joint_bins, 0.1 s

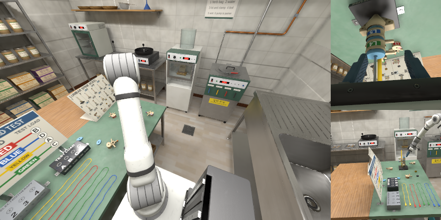R joints 53 31 107 52 27 -86, 487 -430 193, 52 -10 -85, 18 98 0, 64. Torso joints 520. Base. Head -68 43. Camera -45 73 777, 28 -68 -68, -93 -38 0

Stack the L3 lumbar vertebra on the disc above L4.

121 122 134 106 120 169 149 128 128 128 128 128 128
